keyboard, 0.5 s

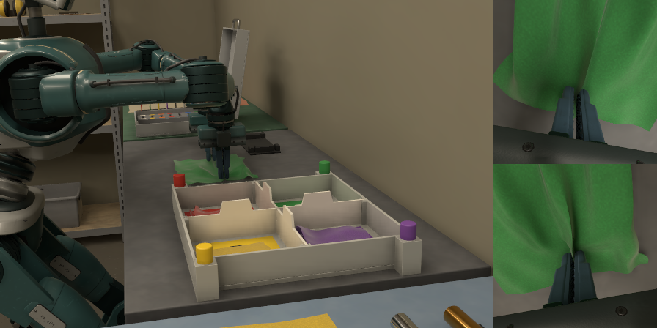R -70 387 1398, 0 100 2, 98 0 20, 2. L -110 387 1578, -1 100 0, -98 -1 -20, 5. Base. Camera 401, -1 25 97, 100 4 0

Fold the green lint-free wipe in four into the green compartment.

R> d3 r32 z2 L> d3 r32 w1 x5
